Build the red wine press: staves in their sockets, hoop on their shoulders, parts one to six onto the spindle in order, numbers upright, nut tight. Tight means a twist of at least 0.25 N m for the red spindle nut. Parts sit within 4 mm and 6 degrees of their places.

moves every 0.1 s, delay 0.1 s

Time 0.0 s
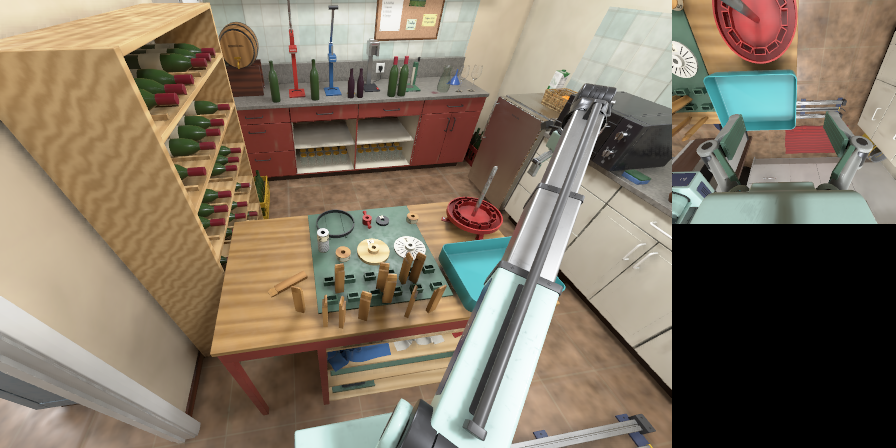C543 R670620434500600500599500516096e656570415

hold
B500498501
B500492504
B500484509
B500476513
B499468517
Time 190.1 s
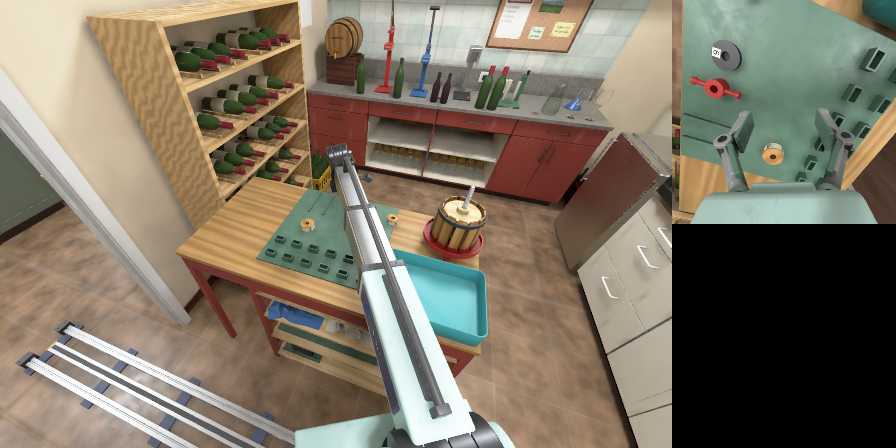C543 R509670451516599501504501400078e507615425

R422519514499499510500
R423521514500500510500
R431527513500500509500
R444536510500500507500
R463540507
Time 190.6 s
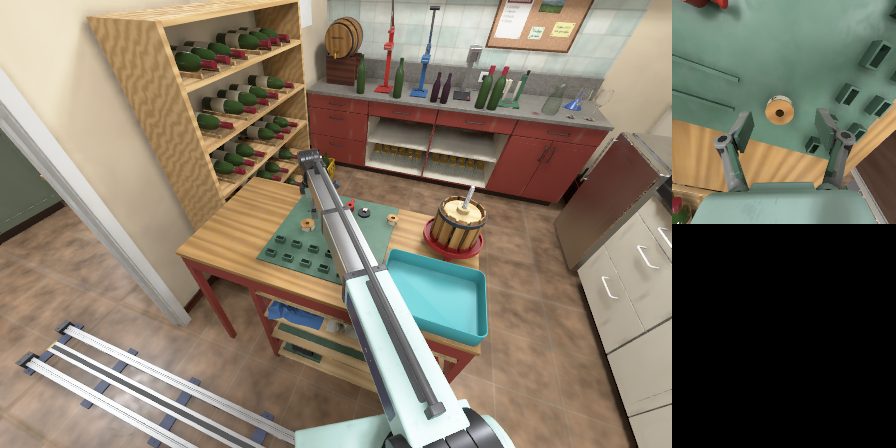C543 R480678456504600501504500400078e485622432

R480535504
R492525501500500501500
R498513500500500501500
hold
hold
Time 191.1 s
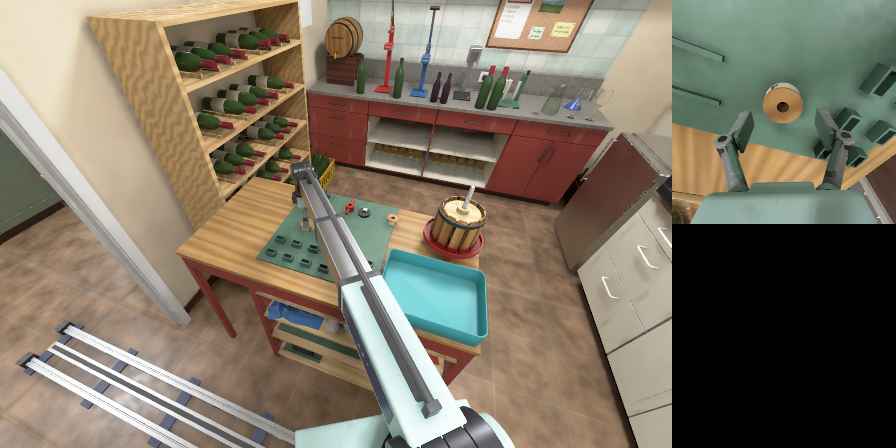C543 R470691458500600500504500400078e478633434

hold
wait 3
R500508501
R500516502
R500523502
R500524502
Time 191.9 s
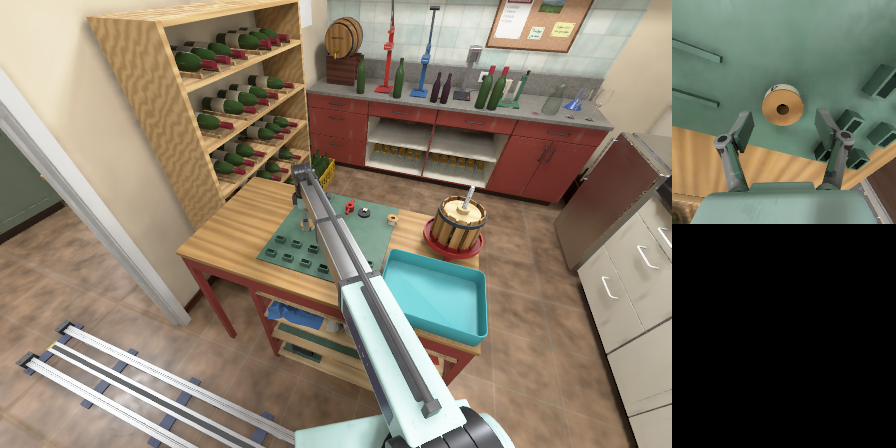C543 R470693458500600500504500400078e478635435

R500519501
R500514500
R500507500
R500503500
hold
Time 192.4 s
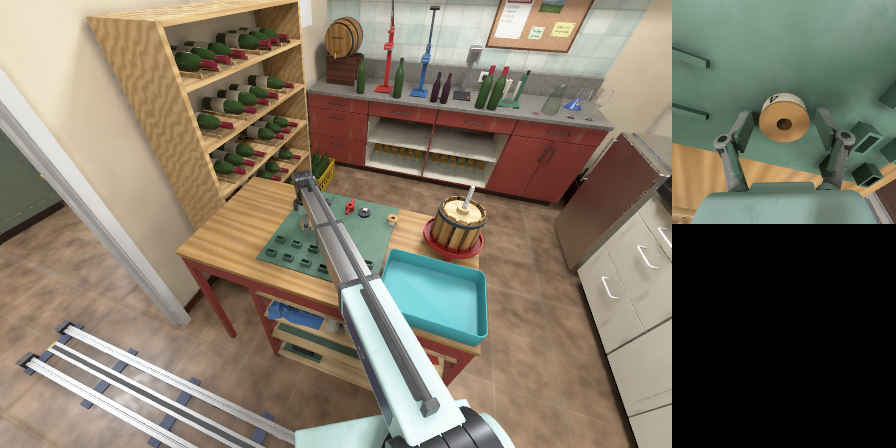C543 R470701459500600500504500400078e478642435

R500500500500500500460
R500500500500500500460
R500500500500500500460
R500500500500500500460
R500500500500500500490
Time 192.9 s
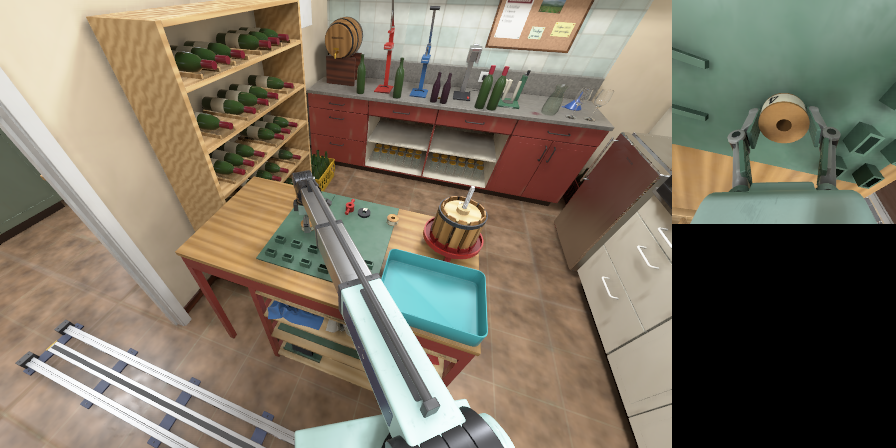C543 R470701459500600500504500400058e478642435

R500500500500500500490
R500500500500500500490
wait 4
R500493500
R501483500
R507466499
R517454497
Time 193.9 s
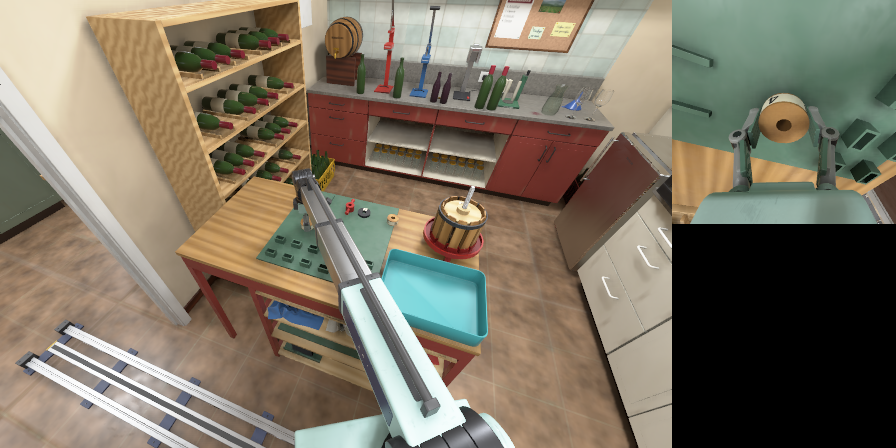C543 R470698459500600500504500400056e478640435

R535450493
R551453490
R564460488
R570464487
R572466487
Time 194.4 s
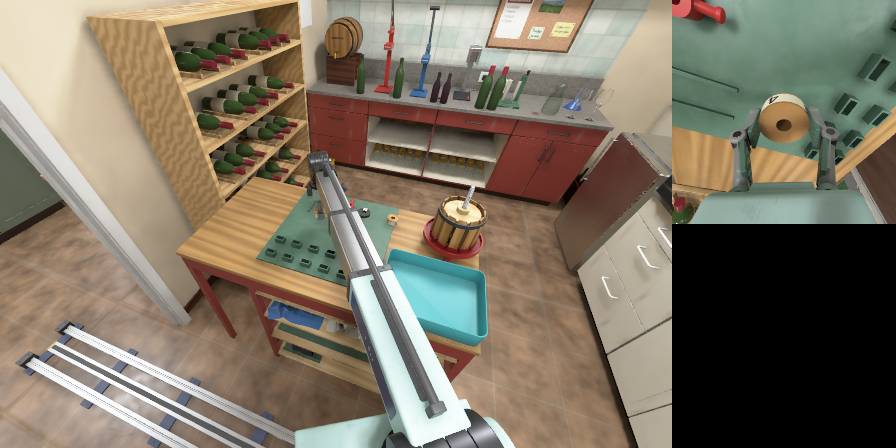C543 R488679456500600500505500400056e492624432

R572467486
R572467487
R572467486
R572467487
R572467486
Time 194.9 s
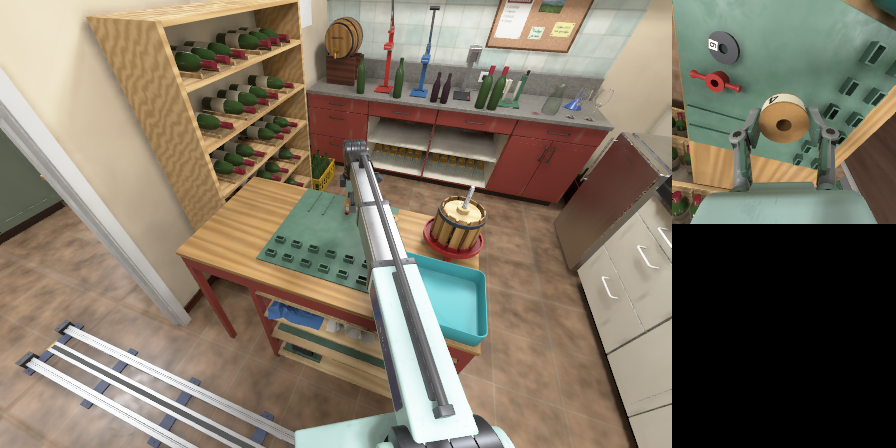C543 R519664450500600500504500400056e519611426

R572467487
R572467487
R572467487
R572467486
R572467486
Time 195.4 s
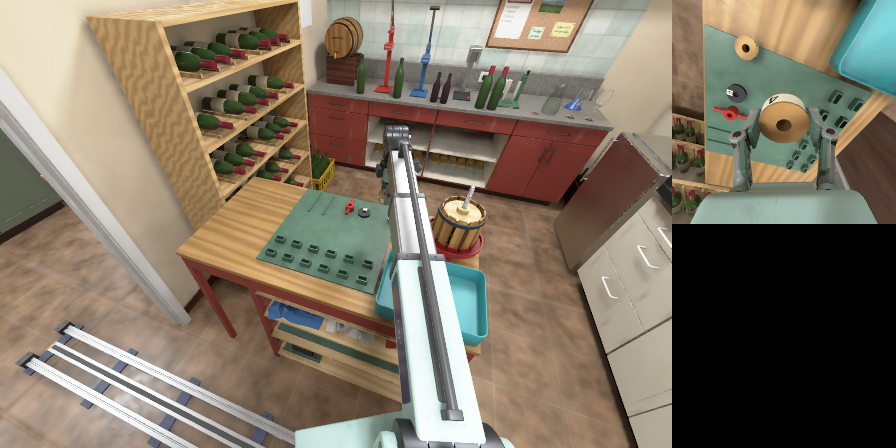C543 R550650445500600500505500400056e546599420

R572466486
R572467487
R572467487
R572467487
R572466487
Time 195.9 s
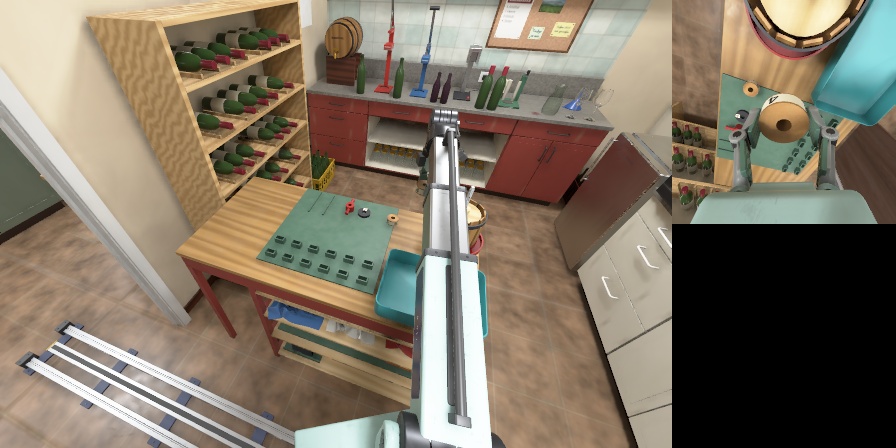C543 R580636439500600501505501400056e573587415

R571467487
R568469487
R559477489
R547487491
R530500494
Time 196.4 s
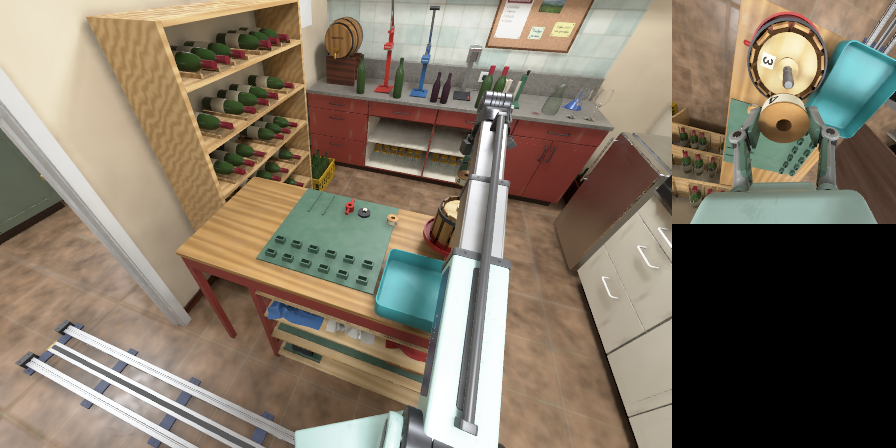C543 R609624434500600501505501400056e598575412

R517510497
R507511499
hold
hold
hold
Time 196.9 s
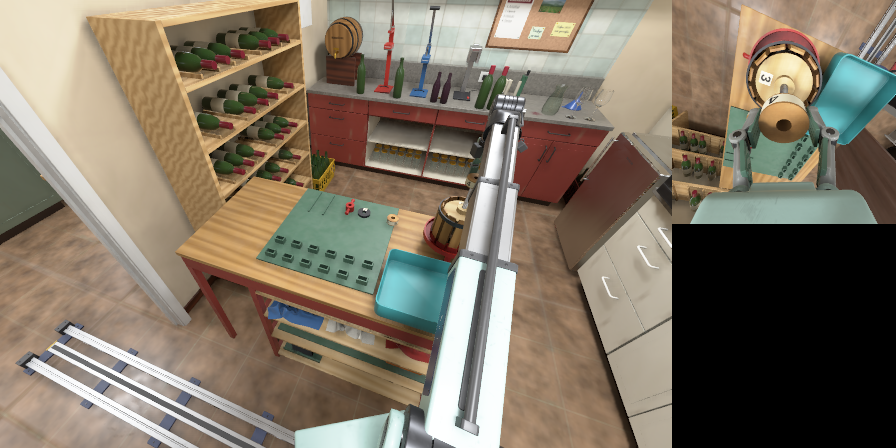C543 R615626433500600500505500400056e605576411

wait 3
R500505500
R500511500
R500516500
R500520500
R500527500
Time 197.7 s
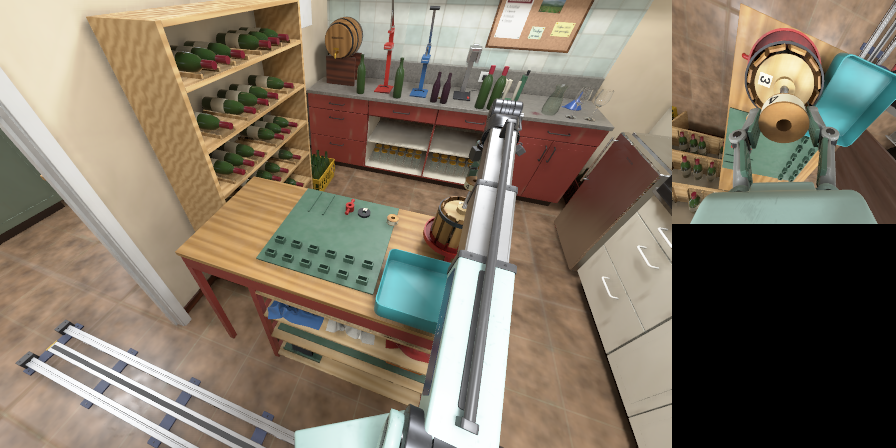C543 R615630433500600500505500400056e605579411

R500534500
R500540500
R500541500
R500535500
R500527500
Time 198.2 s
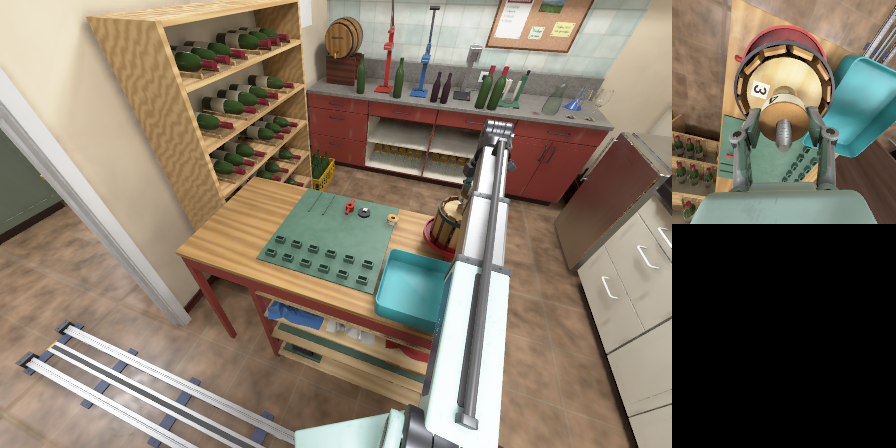C543 R615645433500600500505500400056e605591410

R500517500
R500511500
R500505500
hold
hold
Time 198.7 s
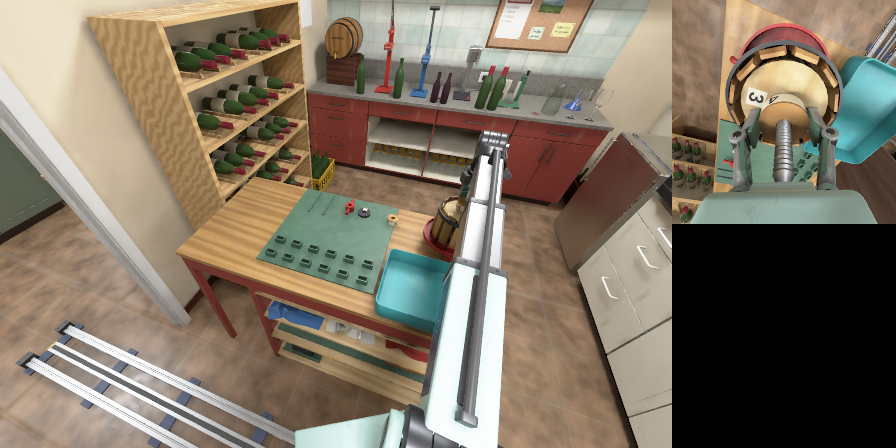C543 R615651433500600500504500400056e605598410

R500503500500500500516
hold
hold
R500501500
hold
hold
